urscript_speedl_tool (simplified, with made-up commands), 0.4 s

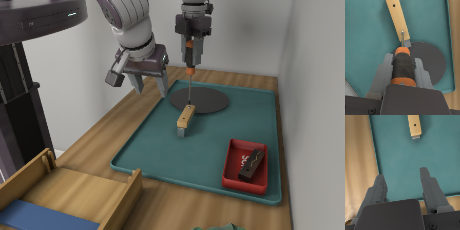R -48 251 573, 14 88 46, 95 1 -30, 52. L 57 239 762, 0 100 0, -70 0 71, 30. Base. Camera 456, 0 49 87, 100 0 0

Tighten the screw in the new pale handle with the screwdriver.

right: speedl(in_tool([0.000, -0.001, -0.001, 0.00, 0.00, 0.00]), a=5)
right: rq_move(114)
left: speedl(in_tool([0.002, 0.005, -0.012, 0.00, 0.00, -2.06]), a=5)
left: rq_move(199)
set_base([0.000, 0.000, 0.000])
